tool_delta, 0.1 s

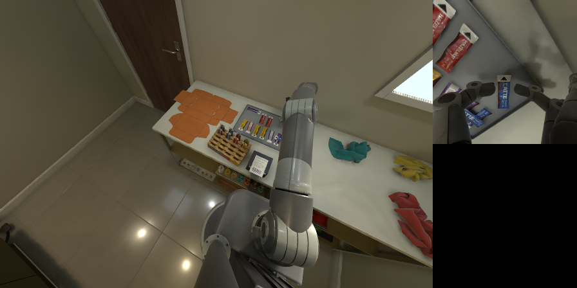R 509 820 650, 4 100 1, 96 -4 29, 35, tips 0 -30 157, 30 124 157, 0 28 161, -30 123 158. Base. Camera 1658, 0 87 50, 100 0 0

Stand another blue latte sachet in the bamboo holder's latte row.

R501501504500501500500t500500501i500500500m500500500r500502498 B500500500
